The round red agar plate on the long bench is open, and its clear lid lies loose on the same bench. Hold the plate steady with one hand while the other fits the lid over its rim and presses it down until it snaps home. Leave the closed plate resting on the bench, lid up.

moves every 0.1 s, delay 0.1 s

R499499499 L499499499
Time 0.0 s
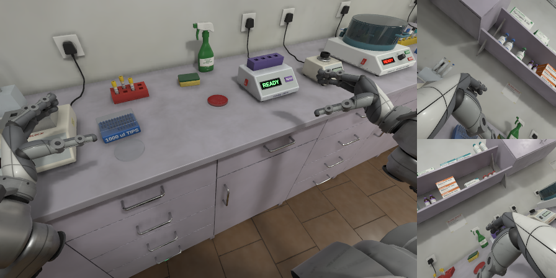C544 R570565365410521537528465589104t509490633i525612635m507613635r489613631e640582245 L423564334554504584576538448104t509510633i525388635m507387635r489387631e375621221

Ri499500500m500498500
Ri497500500m499479498r500489501
Ri494500500m498453484r499455493 L500500498
Ri493500499m500441458r499437468
Rm501458454r500446443
Rm502482466r501475449
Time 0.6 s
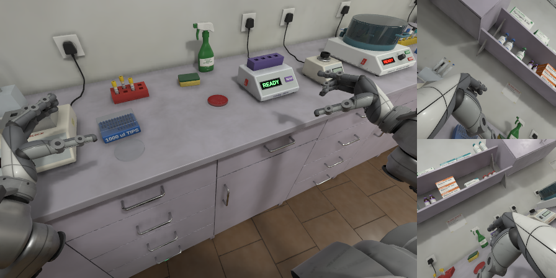C544 R570565365410521537528465589075t509490633i517612634m506551598r488548600e640582245 L423564334554504584576538448104t509510633i525388635m507387635r489387631e375622221

Rr501494476
Rm500498493r501499493
Rm500500495r501500497
hold
Rr500501498
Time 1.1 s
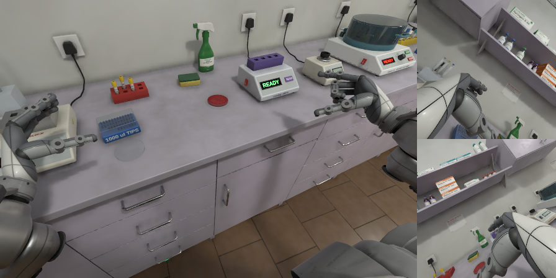C544 R570565365410521537528465589074t509490633i517612634m507547580r490543572e640582245 L423564334554504584576538448104t509510633i525388635m507387635r489387631e375622221

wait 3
Li499500500m500505500r500501500
Li496500500m499530495r499519501
Li493500500m499557473r499551488
Li493500500m500556454r500566456
Lm501533453r501548446
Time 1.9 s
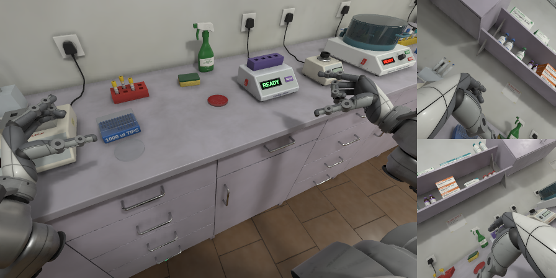C544 R570565365410521537528465589074t509490633i517612634m507547580r489544571e640582245 L423564334554504584576538448078t509510633i519388635m505443610r488439618e375622221

Lm500510472r502519458
Lm501502489
Lm500501496r501501493
Lr500499495
Lm500500499
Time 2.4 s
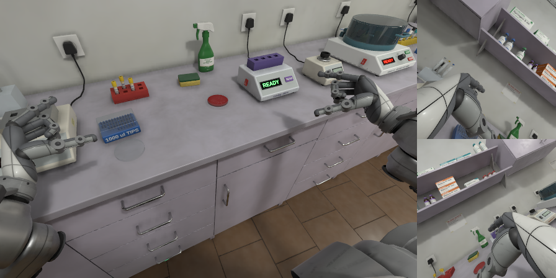C544 R570565365410521537528465589074t509490633i517612634m507547580r489544571e640582245 L423564334554504584576538448074t509510633i517388634m506453580r490458573e375622221

hold
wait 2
R497500502499501499500 L499500499499500500500
R493501506497502497500 L499501499496499501500
R486503513495503495500 L499503500493499502500
R481505520493504494500 L499505501490499502500
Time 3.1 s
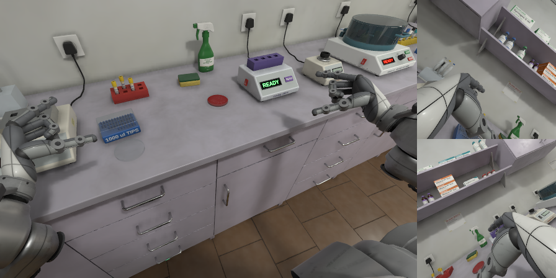C544 R568566367411525538529468590074t509490633i517612634m507547580r489544571e642577250 L423565335554508584577537447074t509510633i517388634m506453580r489457572e372618222

R476507527490505492500 L499506502486498503500
R472508531488506490500 L499508503484497504500
R470509533488507489500 L498508503483497504500e479468521
R471508532488507490500e492448562 L503507503484499504500e477460523
R478506524491506492500 L517505504487503504500e464423529
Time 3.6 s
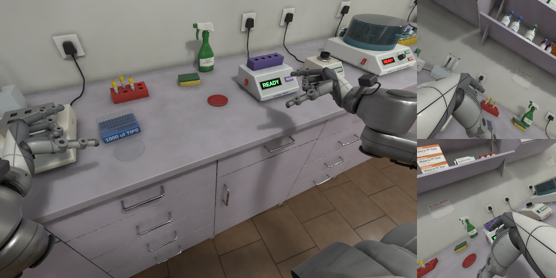C544 R554572384421546539534481592074t509490633i517612634m507547580r489544571e644552279 L423570336549534580577526442074t509510633i517388634m506453580r489457572e361602231

R486504515494504494500 L513504502491502503500e454382523
R490502511495503496500 L491503498493497502500e463368508
R490501510496503496500 L487502497493497501500e482388504
R489502510496503496500 L492502498493499501500e498410508
R486504515494503495500 L494503500491498502500e507420512
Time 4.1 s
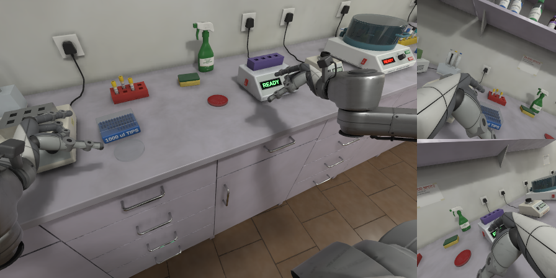C544 R547575393428558539539488591074t509490633i517612634m507547580r489544571e638538293 L424573337547547575577520439074t509510633i517388634m506453580r489457572e347545240

R479506525491505492500 L494505502487497503500e513427514
R473508533489507490500e438418554 L496507504483498504500e517436515
R470508535488507489500e427428551 L497508504482498505500e518450515
R468512532488506490500e428453545 L498508503482497505500e515469514
R471515529490506491500e437476539 L500508503482497504500e512483515
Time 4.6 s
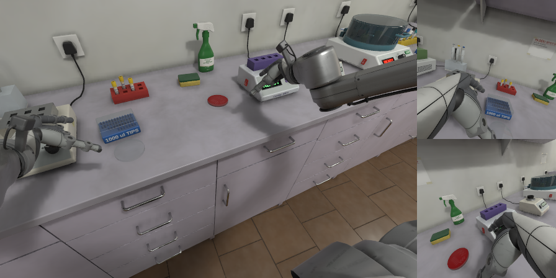C544 R535581409442575532547498588074t509490633i517612634m507547580r489544571e608505318 L422578339540567562579509440074t509510633i517388634m506453580r489457572e355517247

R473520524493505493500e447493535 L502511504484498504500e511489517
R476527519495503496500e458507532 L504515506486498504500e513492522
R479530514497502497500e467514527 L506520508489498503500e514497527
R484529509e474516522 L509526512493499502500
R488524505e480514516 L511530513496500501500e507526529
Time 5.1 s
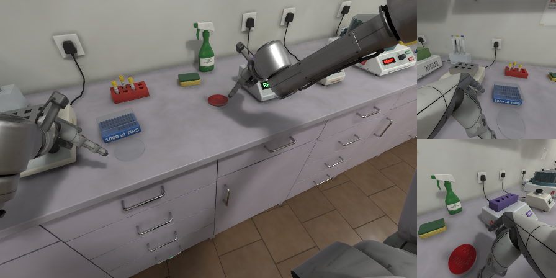C544 R522595420451583527552503585074t509490633i517612634m507547580r489544571e587507333 L423588342533583544581498442074t509510633i517388634m506453580r489457572e362514259

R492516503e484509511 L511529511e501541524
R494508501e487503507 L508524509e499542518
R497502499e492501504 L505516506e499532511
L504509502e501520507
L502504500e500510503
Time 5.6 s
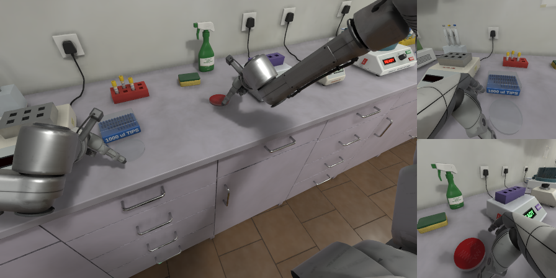C544 R518602422451583527552503585074t509490633i517612634m507547580r489544571e582509335 L428601348533585542581497442074t509510633i517388634m506453580r489457572e362531267

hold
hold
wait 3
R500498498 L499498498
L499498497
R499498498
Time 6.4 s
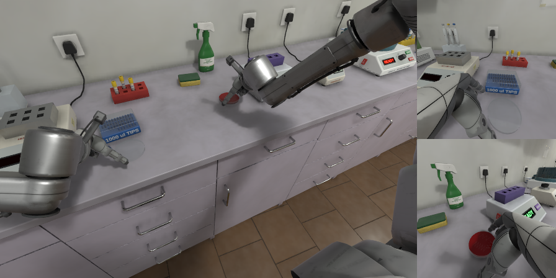C544 R519602422451583527552503585074t509490633i517612634m507547580r489544571e582509335 L428602348533585542581497442074t509510633i517388634m506453580r489457572e361532267

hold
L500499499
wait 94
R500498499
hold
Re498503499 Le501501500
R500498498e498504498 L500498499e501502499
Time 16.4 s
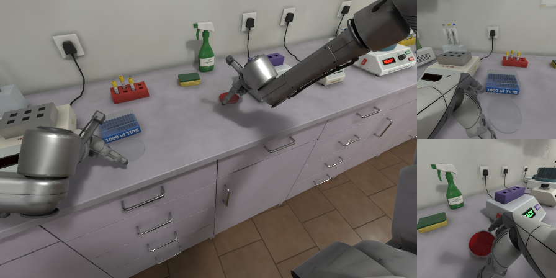C544 R518601422451583527552503585074t509490633i517612634m507547580r489544571e582509335 L428602347533585542581497442074t509510633i517388634m506453580r489457572e362532267

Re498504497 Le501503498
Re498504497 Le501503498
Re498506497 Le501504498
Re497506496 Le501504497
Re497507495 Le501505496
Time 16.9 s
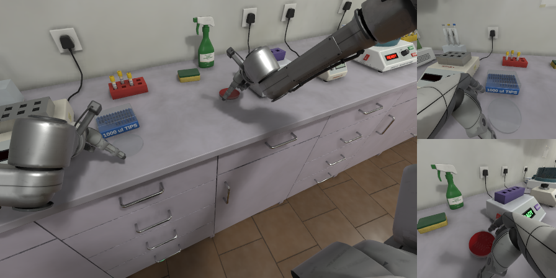C544 R518595421451583527552503585074t509490633i517612634m507547580r489544571e583505333 L428595348533585542581497442074t509510633i517388634m506453580r489457572e362527265

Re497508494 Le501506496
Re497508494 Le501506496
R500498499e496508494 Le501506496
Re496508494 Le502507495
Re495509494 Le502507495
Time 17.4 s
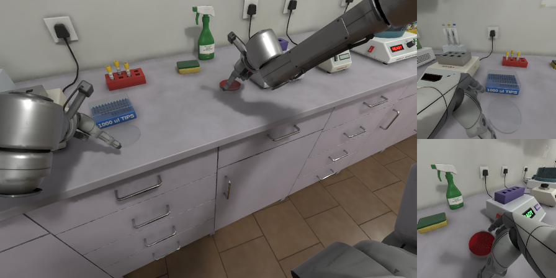C544 R519584422451583527552503585074t509490633i517612634m507547580r489544571e583499328 L428584348533585542581497442074t509510633i517388634m506453580r489457572e362519262

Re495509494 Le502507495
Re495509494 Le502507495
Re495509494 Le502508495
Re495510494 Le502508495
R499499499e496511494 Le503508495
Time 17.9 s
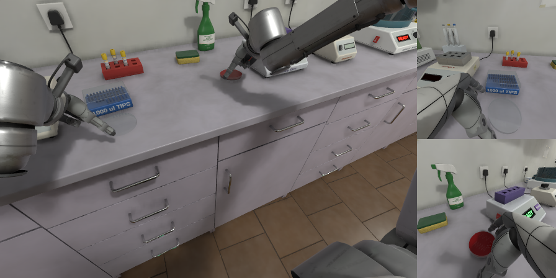C544 R519573422451583527552503585074t509490633i517612634m507547580r489544571e582492324 L428573348533585542581497442074t509510633i517388634m506453580r489457572e363512259

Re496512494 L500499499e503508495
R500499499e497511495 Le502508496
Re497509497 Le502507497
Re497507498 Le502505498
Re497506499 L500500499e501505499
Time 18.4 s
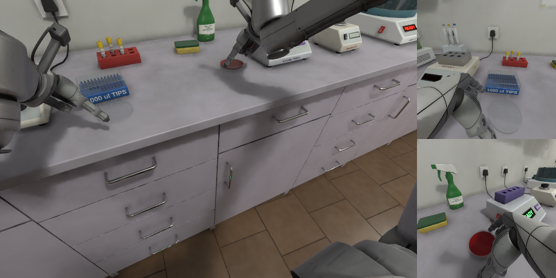C544 R518563422451583527552503585074t509490633i517612634m507547580r489544571e582488321 L428563348533585542581497442074t509510633i517388634m506453580r489457572e364506256

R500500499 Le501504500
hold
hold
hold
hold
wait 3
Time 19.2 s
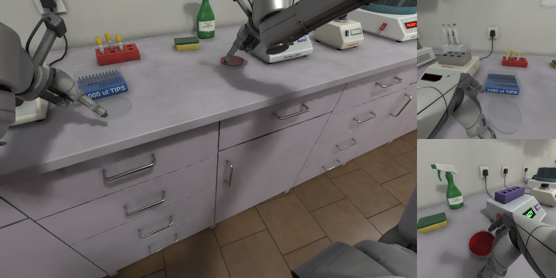C544 R518562422451583527552503585074t509490633i517612634m507547580r489544571e582487321 L428562348533585542581497442074t509510633i517388634m506453580r489457572e365504256

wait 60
R505500502500502500500e502506504 L502503501
R510503506500505500500e505512507 L504507505
R513508511500508501500e504515511 L508513510
R512512513500508500500e501516513 L510516512
R504514511500506500500e497516515 L511515512
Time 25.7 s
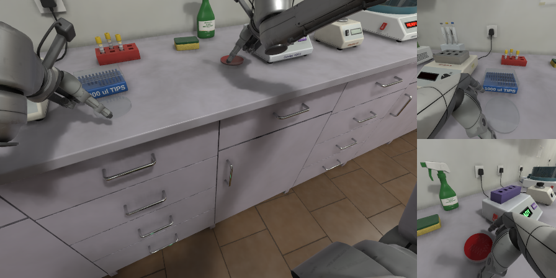C544 R523564426453583531560503580074t509490633i517612634m507547580r489544571e585493324 L431566351533585542581497442074t509510633i517388634m506453580r489457572e367507262

R495513509e494515515 L510511511500499500500
R492509505 L507506508
R494504503 L504503504500500500500
hold
hold
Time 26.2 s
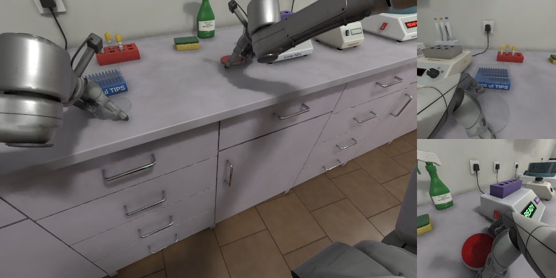C544 R521570430455583533562504578074t509490633i517612634m507547580r489544571e582497328 L435571356532585542582497442074t509510633i517388634m506453580r489457572e370509268

hold
hold
hold
hold
L500499499
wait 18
Lt500499500
hold
hold
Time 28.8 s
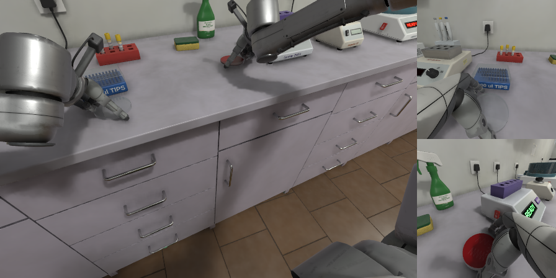C544 R521570430454583533562503578074t509490633i517612634m507547580r489544571e582497328 L435571356533585542582497442073t509510633i517388634m506453580r489457572e370509268

hold
hold
hold
Lt500499500
hold
hold
Lt501497500
Lt501496500
hold
Lt501496501
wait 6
Lt500499500
hold
L499501499
Rt501505501i500492502 Lt501492502i499508501
Rt501508501i499488502 Lt502490501i500511501
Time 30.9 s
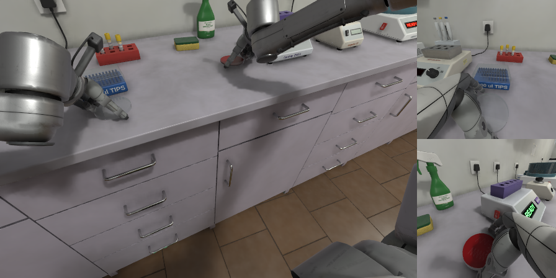C544 R521570430454583533562503578074t509490633i517612634m507547580r489544571e582497329 L435570356533585542582497442070t509507633i517388634m506453580r489457572e370509268

Rt502510500i500486501 Lt502487501i500513501
Rt502510500i500488500 L500502499t502487501i500513501
Rt502510500i500490500 Lt501494501i500503501
Rt500503500i499500500 Lt500494501i499507501m500500499r500500498
Rt500504501i500496501m500500499r500500499 Lt500493501m500500497r500500497
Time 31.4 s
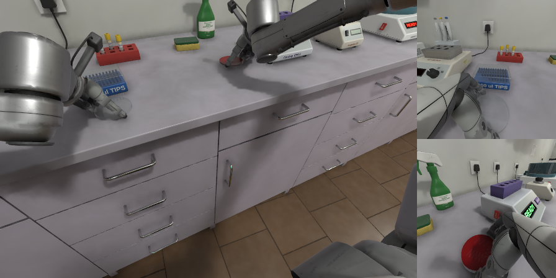C544 R521570430455583533562503578054t511502634i517597635m507547580r489544571e582497329 L435570356533585542582497442059t510501634i517397635m506453580r489457571e370509268

Rt500504501i500495501m500500496r500500497 Lt500493501m500500496r500500497
Rt500505500i500493500 Lt500493501i500507501r500500497
Rt500505500m500500497r500500497 Lt500493501m500500497r500500497
Rt500505500i500494500m500500497r500500497 Lt500493501m500500497
Rt500506500m500500497r500500497 Lt500493501m500500497r500499498
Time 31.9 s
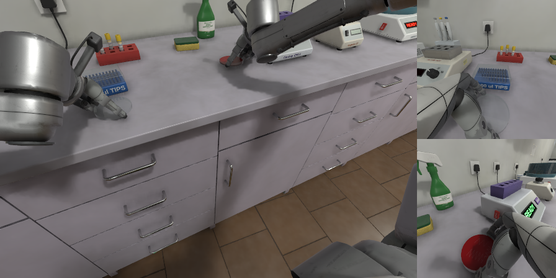C544 R521570430455583533562503578054t511502634i517597635m507547576r489544567e582497329 L435570356533585542582497442059t510501634i517398635m507453575r489457566e370509268

Rt500506500m500500497r500501498
R499498498t500505500r500501498 L500501500
R498496496500499500500 L500496500
R495493493500496500500t499505501 L502487500
R492490489500492500500t499505501 L504476500501501500500
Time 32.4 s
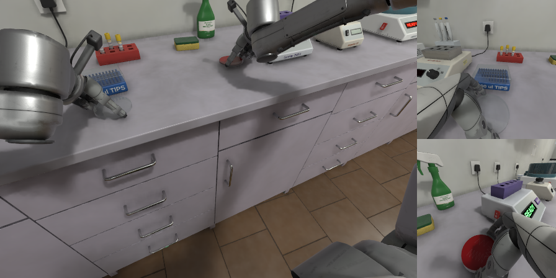C544 R520569429454583532560503580054t511502633i516597635m507547573r489545564e583496327 L435568356533585541582497442059t510501634i517398635m507453573r489456565e370508267

R491490485500488501500t499506501 L511473502501503499500
R490493484500485501500t499506500 L522478506501506499500e512489507
R488497485500482500500t499506500 L533486512500508500500e518492516
R488499486500482500500t499506500 L541494516500511501500e522498524
R488499485500482500500t499506500 L543499521500513500500e522504526
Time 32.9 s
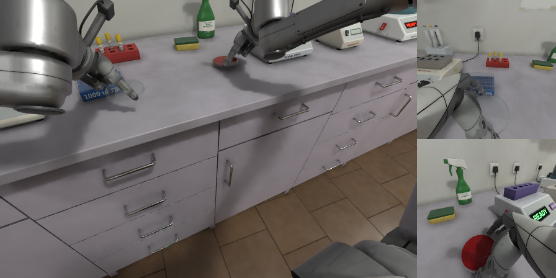C544 R514566421447583517535503593054t511502634i516597635m507547573r489545564e589496325 L449559362538585537574497432059t510501634i517398635m507453573r489456565e378503273

R487499484500482500500t499506500 L537500527501515499500e519509525
R487499485500482500500t499506500 L530500533502516498500e515514522
R488500486500484501500t499506500 L523500539502517496500e513518521
R490503486500488501500t499506500 L520502542502518496500e513521521
R491505488500492500500t499506501 L519502543502518496500e517520523
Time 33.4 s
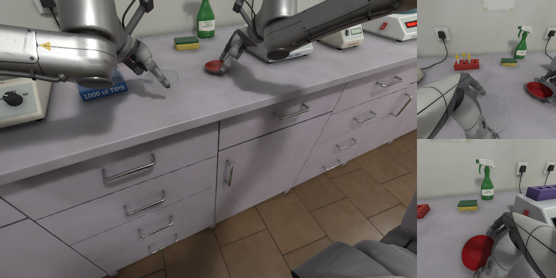C544 R507567412444583501506503600054t511502633i516597635m507547573r489545564e591496323 L466559381550583524549495413059t510501634i517398635m507453573r489456565e388509285

R493507490500496500500t499506501 L519501544502518496500e522519524
R496506493t499506501 L518501544503518496500e527519525
R498503495t499506500 L519502542503516496500
R499501497t499506500 L521503537503514496500
Rt499506500 L524505529502511497500
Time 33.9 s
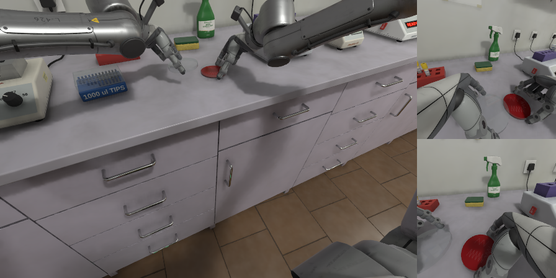C544 R505570410443582499502503600054t511502634i517597635m507547573r489545564e592497324 L478561403561579507518495402059t510501634i517398635m507453573r489456565e403519298

Rt498505500 L527509518502507499500t500493500r500500499
Rt498505500 L528511508501503499500t500493500
Rt498505500 L525509503t500493500e523507509
Rt498505500 L520507501t500493501
Rt498505500 L513504499t500493501
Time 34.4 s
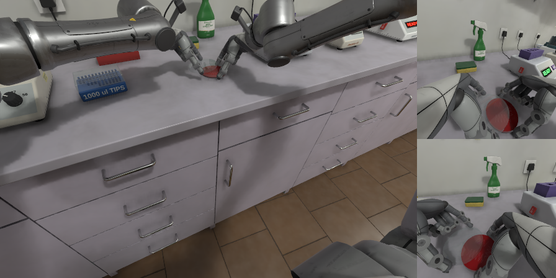C544 R505570410443582499502503600054t511502634i517597635m507547573r489545564e592497324 L492566409563578504511496401059t510501633i517398635m507453573r489456564e416525304

Rt498505500 L507501498t500493501
Rt498506500 Lt500493501
Rt498506500 Lt500493501
Rt498505500 Lt500493501
Rt498505500 Lt500493501
Rt499503500i500497500 L501499499t500490501i500509501m500499499
Rt500501500i500499500 L504499499t500489501i500510501m500499498r500499498
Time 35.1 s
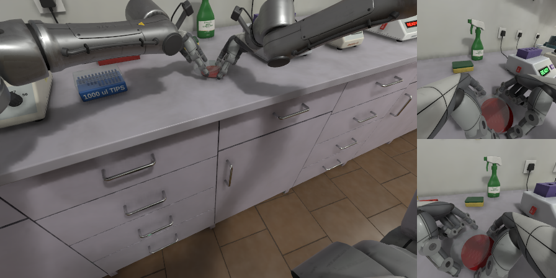C544 R505570410443582499502503600054t511502633i517597635m507547573r489545564e592497324 L494566409563578504511496401059t510501634i517398635m507453573r489456564e418525305

Rt500499500i500501500 L507499499t500489501m500500497
L507500499t500490501i500511501m500500497r500499497
Rt500499500i500501500 L507500499t499490500m500499497
R501499499t500499500i500502500 L507499499t499490500r500499498
R502499499t499495500i500505500 L508500499501500500500t500490500
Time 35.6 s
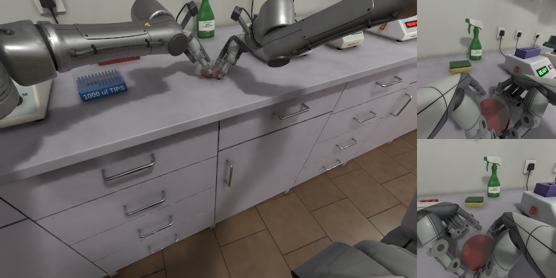C544 R505570410444583499502503600056t510500633i517598635m507547573r489545564e592497324 L498567409563578504512496401059t510500634i516398635m507452569r489454561e421525306

R502499498t499492500i500510500m500500503r500499503 L507502498t499489501i501510501
R501498498t499491500i500510500m500500505r500499505 L504503498t499489501
R501498499t500497500m500500506r500499505 L502503498t499489501
Rt501506500i500495500m500500505r500500504 L502504498t499490501
Rt502512501i500490501 L501504499t499490501
